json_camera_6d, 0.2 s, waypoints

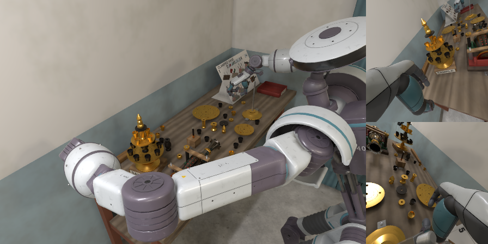R 363 -176 1748, 4 83 55, -100 8 -4, 23, tips 24 28 133, 25 88 135, 9 54 93. L -330 224 1111, 7 83 55, 1 55 -83, 43, tips 21 -26 153, 30 -89 155, 5 -90 155. Base. Camera 983, -7 -83 -56
{"right": {"position": [0.363, -0.176, 1.748], "rotation": [0.082, 0.549, -0.832, -0.996, 0.082, -0.044], "gripper": 0.023, "thumb": [0.024, 0.028, 0.133], "index": [0.025, 0.088, 0.135], "middle": [0.009, 0.054, 0.093]}, "left": {"position": [-0.330, 0.224, 1.111], "rotation": [0.997, -0.066, -0.031, 0.011, 0.555, -0.832], "gripper": 0.043, "thumb": [0.021, -0.026, 0.153], "index": [0.030, -0.089, 0.155], "middle": [0.005, -0.090, 0.155]}, "base": [0.000, 0.000, 0.000]}

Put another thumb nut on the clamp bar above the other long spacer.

{"right": {"position": [0.394, -0.183, 1.791], "rotation": [0.113, 0.549, -0.828, -0.992, 0.115, -0.060], "gripper": 0.023, "thumb": [0.024, 0.028, 0.133], "index": [0.025, 0.089, 0.135], "middle": [0.009, 0.054, 0.093]}, "left": {"position": [-0.329, 0.223, 1.111], "rotation": [0.997, -0.067, -0.032, 0.011, 0.554, -0.832], "gripper": 0.044, "thumb": [0.021, -0.025, 0.153], "index": [0.030, -0.090, 0.154], "middle": [0.005, -0.089, 0.155]}, "base": [0.000, 0.000, -0.001]}
